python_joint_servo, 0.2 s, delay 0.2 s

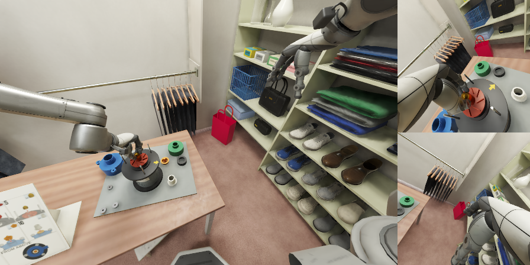R joints 64 84 -17 112 -94 100 -138, 500 -324 527, 0 0 -100, 100 0 0, 104, tips 9 -10 133, 25 112 135, 7 113 135, -11 113 131. L joints 111 67 -126 122 -131 35 -94, 542 216 222, 0 0 -100, -96 28 0, 16, tips 16 -35 134, 26 -66 135, 7 -67 135, -11 -47 60. Torso joints 764. Base. Camera 138 -12 699, 73 -10 -68, -13 -99 0
right.servo_j([1.114, 1.471, -0.297, 1.961, -1.634, 1.745, -2.410])
right.gripper.move(0.104)
right.move_thumb(0.009, -0.010, 0.133)
right.move_index(0.025, 0.112, 0.135)
right.move_middle(0.007, 0.113, 0.135)
right.move_ring(-0.011, 0.113, 0.131)
left.servo_j([1.942, 1.178, -2.192, 2.137, -2.286, 0.611, -1.647])
left.gripper.move(0.016)
left.move_thumb(0.016, -0.035, 0.134)
left.move_index(0.026, -0.066, 0.135)
left.move_middle(0.007, -0.067, 0.135)
left.move_ring(-0.011, -0.047, 0.060)
torso.move(0.764)
base.move(0.000, 0.000, 0.000)

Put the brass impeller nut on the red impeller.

left.servo_j([1.930, 1.173, -2.163, 2.151, -2.287, 0.680, -1.586])
left.gripper.move(0.017)
left.move_thumb(0.016, -0.034, 0.133)
left.move_index(0.026, -0.067, 0.135)
left.move_middle(0.006, -0.067, 0.135)
